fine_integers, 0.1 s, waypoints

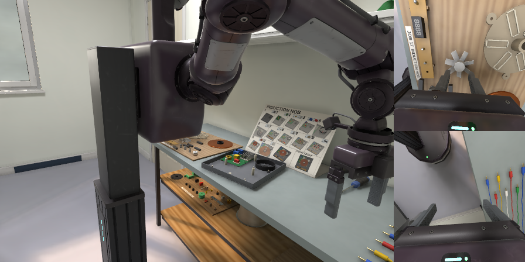R 201 -519 214, 0 -1 -100, 97 -25 0, 110. L 447 497 60, 0 0 -100, 100 0 0, 42. Base. Camera -280 -662 466, 55 79 -27, 82 -57 2
20092,-51886,21370,24792,19216,-32,11000,44719,49683,5980,22190,22207,-30,4222,0,0,0

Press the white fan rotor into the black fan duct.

20132,-51981,21304,24776,19282,165,11000,44407,50914,5857,22209,22197,17,4135,1,20,4
